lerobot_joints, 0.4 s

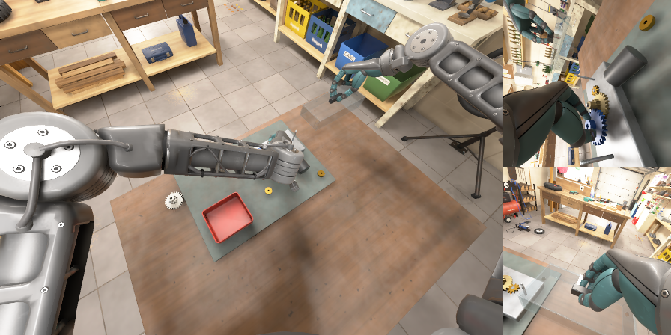R joints 104 57 -105 69 125 -58 -15, 652 -359 184, -13 28 -95, 91 41 -1, 10, tips 16 35 124, 24 60 125, 6 59 125, -10 43 56. L joints 106 -1 -115 96 51 -66 55, 531 -110 87, 41 40 -82, -69 72 1, 7, tips 16 -31 123, 16 -62 125, 6 -43 66, -10 -41 58. Torso joints 374. Base. Head -8 64. Camera 222 -8 597, 44 -6 -90, -13 -99 0
{"right_j1.pos": 103.6, "right_j2.pos": 57.0, "right_j3.pos": -105.3, "right_j4.pos": 68.7, "right_j5.pos": 125.2, "right_j6.pos": -57.8, "right_j7.pos": -15.4, "right_grip.pos": 10, "right_thumb_x.pos": 15.5, "right_thumb_y.pos": 35.0, "right_thumb_z.pos": 124.0, "right_index_x.pos": 23.9, "right_index_y.pos": 60.0, "right_index_z.pos": 125.3, "right_middle_x.pos": 5.9, "right_middle_y.pos": 59.5, "right_middle_z.pos": 125.0, "right_ring_x.pos": -9.9, "right_ring_y.pos": 42.8, "right_ring_z.pos": 55.5, "left_j1.pos": 106.0, "left_j2.pos": -0.8, "left_j3.pos": -115.3, "left_j4.pos": 95.6, "left_j5.pos": 51.1, "left_j6.pos": -66.2, "left_j7.pos": 55.5, "left_grip.pos": 7, "left_thumb_x.pos": 15.5, "left_thumb_y.pos": -30.9, "left_thumb_z.pos": 123.3, "left_index_x.pos": 16.2, "left_index_y.pos": -61.8, "left_index_z.pos": 125.0, "left_middle_x.pos": 6.4, "left_middle_y.pos": -43.4, "left_middle_z.pos": 66.0, "left_ring_x.pos": -9.9, "left_ring_y.pos": -40.6, "left_ring_z.pos": 58.3, "t1.pos": 373.7, "forward.pos": 0.0, "left.pos": 0.0, "turn_left.pos": 0.0, "pan.pos": -7.7, "tilt.pos": 63.7}

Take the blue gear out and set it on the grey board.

{"right_j1.pos": 103.6, "right_j2.pos": 57.0, "right_j3.pos": -105.3, "right_j4.pos": 68.6, "right_j5.pos": 125.2, "right_j6.pos": -57.9, "right_j7.pos": -15.4, "right_grip.pos": 0, "right_thumb_x.pos": 16.3, "right_thumb_y.pos": 44.4, "right_thumb_z.pos": 121.0, "right_index_x.pos": 23.2, "right_index_y.pos": 55.5, "right_index_z.pos": 124.0, "right_middle_x.pos": 5.6, "right_middle_y.pos": 53.8, "right_middle_z.pos": 122.4, "right_ring_x.pos": -9.9, "right_ring_y.pos": 42.9, "right_ring_z.pos": 55.4, "left_j1.pos": 110.2, "left_j2.pos": 0.8, "left_j3.pos": -113.3, "left_j4.pos": 97.5, "left_j5.pos": 55.1, "left_j6.pos": -65.6, "left_j7.pos": 52.4, "left_grip.pos": 0, "left_thumb_x.pos": 16.0, "left_thumb_y.pos": -37.9, "left_thumb_z.pos": 121.6, "left_index_x.pos": 17.5, "left_index_y.pos": -51.9, "left_index_z.pos": 121.9, "left_middle_x.pos": 6.4, "left_middle_y.pos": -44.4, "left_middle_z.pos": 63.0, "left_ring_x.pos": -9.9, "left_ring_y.pos": -41.3, "left_ring_z.pos": 57.0, "t1.pos": 373.6, "forward.pos": 0.0, "left.pos": 0.0, "turn_left.pos": 0.0, "pan.pos": -7.7, "tilt.pos": 63.7}
